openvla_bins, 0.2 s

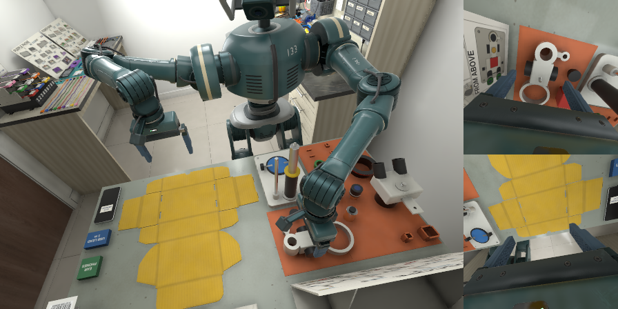R -178 -4 618, 14 67 72, -98 21 0, 110. L 206 208 572, 14 68 72, -15 -71 69, 94. Base. Camera 667, -14 -67 -73

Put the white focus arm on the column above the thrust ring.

128 128 128 128 128 128 255 130 138 139 128 128 128 218 128 128 128
